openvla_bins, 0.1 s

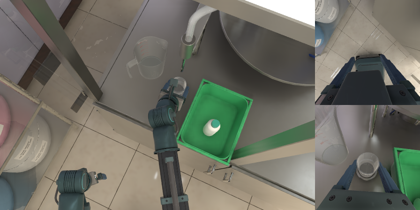R 77 -71 997, 27 -45 85, 93 37 -10, 59. L -239 281 973, 0 28 96, 94 -33 10, 80. Camera 1791, 0 -27 -96

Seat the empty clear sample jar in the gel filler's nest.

128 128 128 128 128 128 169 128 128 128 128 128 128 255
